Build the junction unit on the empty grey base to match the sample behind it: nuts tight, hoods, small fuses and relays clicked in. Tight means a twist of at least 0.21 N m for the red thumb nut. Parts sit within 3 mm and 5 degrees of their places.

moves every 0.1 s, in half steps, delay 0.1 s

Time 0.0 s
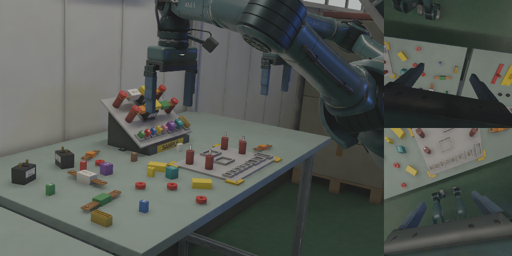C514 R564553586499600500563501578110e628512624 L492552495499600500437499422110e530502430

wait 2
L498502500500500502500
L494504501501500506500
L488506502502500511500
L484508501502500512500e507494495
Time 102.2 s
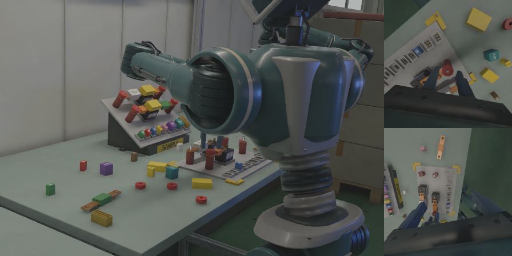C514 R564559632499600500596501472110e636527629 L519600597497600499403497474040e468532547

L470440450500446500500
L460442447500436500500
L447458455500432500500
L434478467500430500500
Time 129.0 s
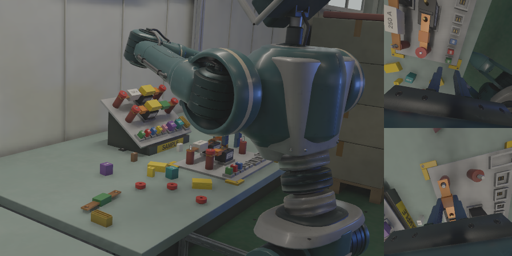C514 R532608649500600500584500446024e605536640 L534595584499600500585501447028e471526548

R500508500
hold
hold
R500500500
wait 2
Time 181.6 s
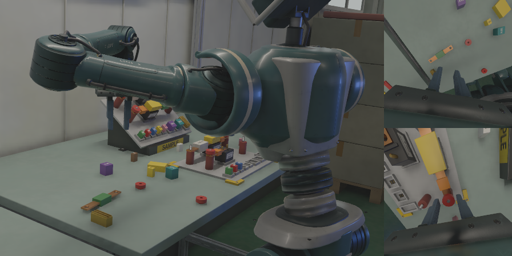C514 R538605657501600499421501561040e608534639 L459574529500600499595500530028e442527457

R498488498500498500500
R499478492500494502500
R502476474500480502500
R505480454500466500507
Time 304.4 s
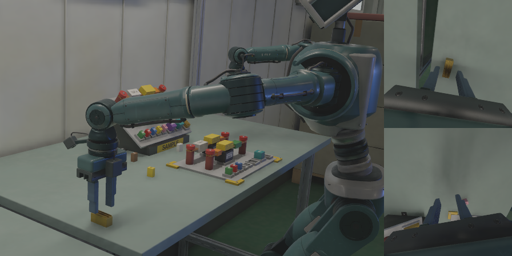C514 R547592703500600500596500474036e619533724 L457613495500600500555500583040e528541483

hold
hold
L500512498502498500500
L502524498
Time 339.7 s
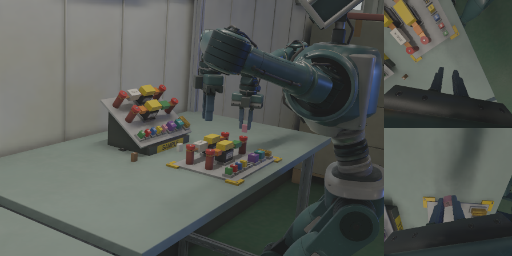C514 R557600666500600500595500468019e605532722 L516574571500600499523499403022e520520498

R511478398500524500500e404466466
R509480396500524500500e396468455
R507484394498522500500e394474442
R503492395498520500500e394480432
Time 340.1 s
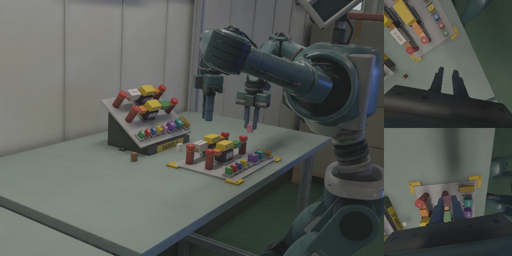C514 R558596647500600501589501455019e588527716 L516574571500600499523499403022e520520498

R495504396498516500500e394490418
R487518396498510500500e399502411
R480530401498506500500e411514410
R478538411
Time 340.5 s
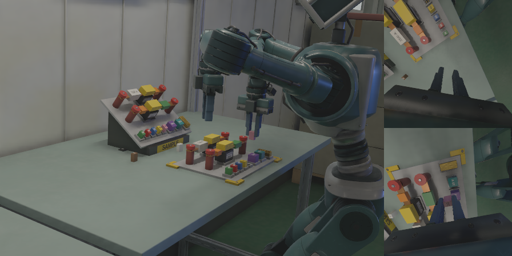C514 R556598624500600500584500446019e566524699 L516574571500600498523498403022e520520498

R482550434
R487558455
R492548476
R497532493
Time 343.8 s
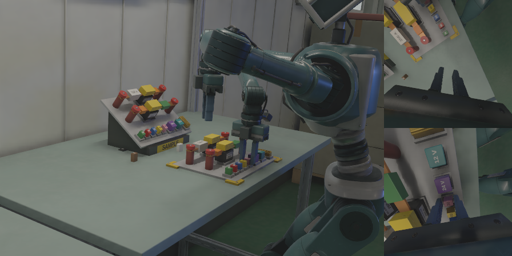C514 R552616611500600499584500445028e551536682 L516574571500600499523499403022e520520498

R501468508
R501450518e517460523
R498440538
R494440560
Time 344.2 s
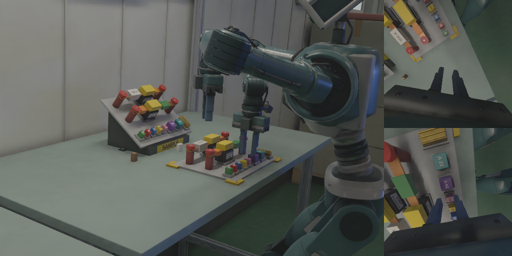C514 R552608614500600499584500445028e553532684 L516574571500600499523499403022e520520498

R496444576
R496448585
R494448586
R494450586
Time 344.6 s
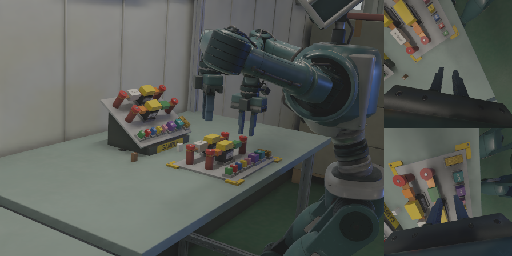C514 R551594633500600499584500445028e571524704 L516574571500600499523499403022e520520498

R494450588502500500500
R494450588
R495452582502500498500e579490539
R496456572
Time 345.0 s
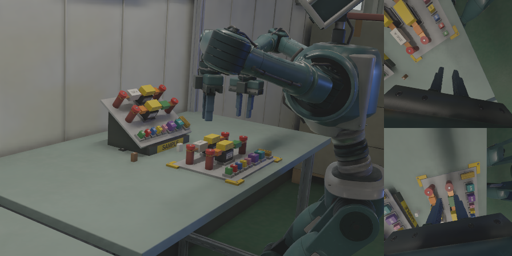C514 R551583651500600499584500446028e590522715 L516574571500600499523499403022e520520498

R495466556
R496478538
R498490522
hold
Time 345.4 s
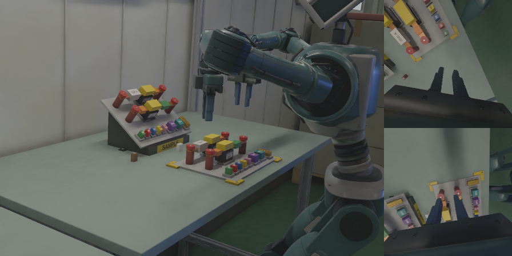C514 R550578660500600499584500446028e597522718 L516574571500600499523499403022e520520498

hold
R500500500
hold
hold
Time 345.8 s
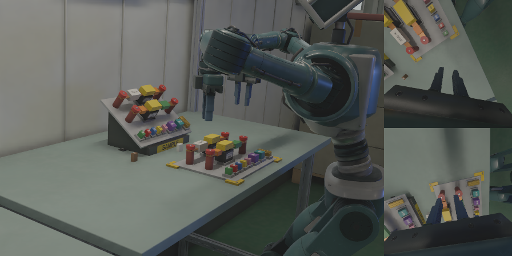C514 R550578660500600499584500446028e598522718 L516574571500600499523499403022e520520498

hold
hold
hold
hold
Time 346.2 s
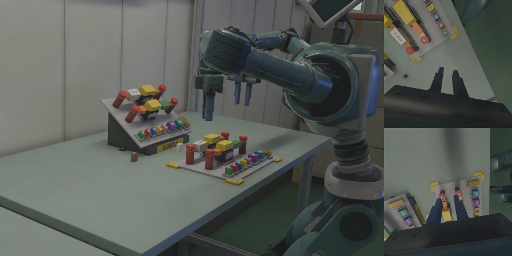C514 R550578660500600500584500446028e598522718 L516574571500600499523499403022e520520498

done
